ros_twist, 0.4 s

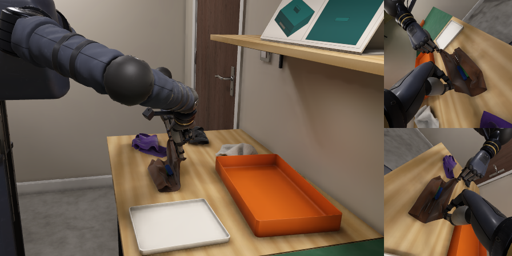R 462 -101 111, 14 0 -99, -3 100 0, 0, tips 15 41 125, 18 54 126, 6 45 63, -11 43 56, -22 42 51. L 458 84 111, 14 0 -99, -3 100 -1, 0, tips 14 -44 125, 16 -57 126, 7 -45 63, -10 -43 56, -22 -42 51. Base. Camera 265 -1173 520, 20 94 -28, 98 -20 2

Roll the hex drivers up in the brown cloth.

right_twist: {linear: {x: -0.008, y: 0.002, z: 0.022}, angular: {x: 0.00, y: 0.00, z: 0.00}}
right_gripper: {position: 0.000}
right_thumb: {thumb_x: 0.000, thumb_y: 0.000, thumb_z: 0.000}
right_index: {index_x: 0.000, index_y: 0.000, index_z: 0.000}
right_middle: {middle_x: 0.000, middle_y: 0.000, middle_z: 0.000}
right_ring: {ring_x: 0.000, ring_y: 0.000, ring_z: 0.000}
right_little: {little_x: 0.000, little_y: 0.000, little_z: 0.000}
left_twist: {linear: {x: -0.009, y: 0.000, z: 0.023}, angular: {x: 0.00, y: 0.00, z: 0.00}}
left_gripper: {position: 0.000}
left_thumb: {thumb_x: 0.000, thumb_y: 0.000, thumb_z: 0.000}
left_index: {index_x: 0.000, index_y: 0.000, index_z: 0.000}
left_middle: {middle_x: 0.000, middle_y: 0.000, middle_z: 0.000}
left_ring: {ring_x: 0.000, ring_y: 0.000, ring_z: 0.000}
left_little: {little_x: 0.000, little_y: 0.000, little_z: 0.000}
cmd_vel: {linear: {x: 0.000, y: 0.000}, angular: {z: 0.000}}
